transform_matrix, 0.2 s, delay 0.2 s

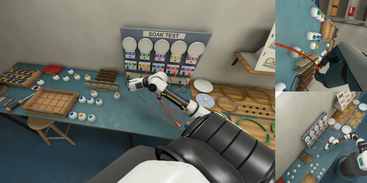R 484 -313 173, 78 -14 -61, 12 99 -7, 1, tips 15 36 124, 15 59 126, 6 45 63, -10 43 56, -22 42 51. Base. Head -36 50. Camera 53 -51 717, 52 -38 -77, -59 -81 0
matrix: -0.612 0.121 0.782 0.484 0.016 0.990 -0.141 -0.313 -0.791 -0.073 -0.607 0.173; gripper: 0.001; thumb: 0.015 0.036 0.124; index: 0.015 0.059 0.126; middle: 0.006 0.045 0.063; ring: -0.010 0.043 0.056; little: -0.022 0.042 0.051
base: 0.000 0.000 0.000
head: -0.629 0.868

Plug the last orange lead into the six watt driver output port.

matrix: -0.541 0.417 0.730 0.540 0.213 0.908 -0.361 -0.371 -0.813 -0.040 -0.580 0.178; gripper: 0.000; thumb: 0.017 0.054 0.118; index: 0.019 0.041 0.119; little: -0.021 0.042 0.051
